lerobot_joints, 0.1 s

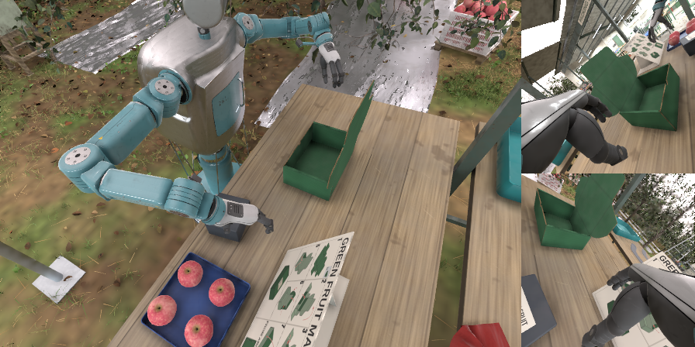R joints 74 92 -59 101 107 -58 -23, 479 -453 160, 1 4 -100, 87 49 2, 93, tips 15 -7 124, 21 101 126, 5 101 125. L joints 51 65 -25 129 78 -58 8, 494 208 203, 24 -23 -94, -69 65 -34, 59, tips 15 -10 124, 22 -84 125, 4 -84 125. Torso joints 212. Base. Camera 698 -720 810, -32 54 -78, 89 44 -6
{"right_j1.pos": 74.2, "right_j2.pos": 92.1, "right_j3.pos": -58.5, "right_j4.pos": 101.5, "right_j5.pos": 107.5, "right_j6.pos": -57.7, "right_j7.pos": -23.4, "right_grip.pos": 97, "right_thumb_x.pos": 15.5, "right_thumb_y.pos": -7.2, "right_thumb_z.pos": 124.0, "right_index_x.pos": 21.2, "right_index_y.pos": 100.6, "right_index_z.pos": 125.6, "right_middle_x.pos": 4.6, "right_middle_y.pos": 101.1, "right_middle_z.pos": 124.9, "left_j1.pos": 51.0, "left_j2.pos": 65.5, "left_j3.pos": -24.7, "left_j4.pos": 128.5, "left_j5.pos": 77.7, "left_j6.pos": -58.2, "left_j7.pos": 7.7, "left_grip.pos": 62, "left_thumb_x.pos": 15.0, "left_thumb_y.pos": -9.8, "left_thumb_z.pos": 124.2, "left_index_x.pos": 21.6, "left_index_y.pos": -84.1, "left_index_z.pos": 125.2, "left_middle_x.pos": 3.7, "left_middle_y.pos": -84.4, "left_middle_z.pos": 125.0, "t1.pos": 212.3, "forward.pos": 0.0, "left.pos": 0.0, "turn_left.pos": 0.0}

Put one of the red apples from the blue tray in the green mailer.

{"right_j1.pos": 72.5, "right_j2.pos": 93.1, "right_j3.pos": -59.3, "right_j4.pos": 92.9, "right_j5.pos": 110.8, "right_j6.pos": -58.5, "right_j7.pos": -31.8, "right_grip.pos": 97, "right_thumb_x.pos": 15.2, "right_thumb_y.pos": -7.6, "right_thumb_z.pos": 123.9, "right_index_x.pos": 21.2, "right_index_y.pos": 100.6, "right_index_z.pos": 124.9, "right_middle_x.pos": 4.6, "right_middle_y.pos": 100.9, "right_middle_z.pos": 124.9, "left_j1.pos": 51.2, "left_j2.pos": 65.4, "left_j3.pos": -24.9, "left_j4.pos": 128.4, "left_j5.pos": 77.7, "left_j6.pos": -58.4, "left_j7.pos": 7.5, "left_grip.pos": 62, "left_thumb_x.pos": 14.7, "left_thumb_y.pos": -9.6, "left_thumb_z.pos": 124.2, "left_index_x.pos": 21.6, "left_index_y.pos": -84.3, "left_index_z.pos": 125.2, "left_middle_x.pos": 3.8, "left_middle_y.pos": -84.6, "left_middle_z.pos": 125.0, "t1.pos": 212.3, "forward.pos": 0.0, "left.pos": 0.0, "turn_left.pos": 0.0}
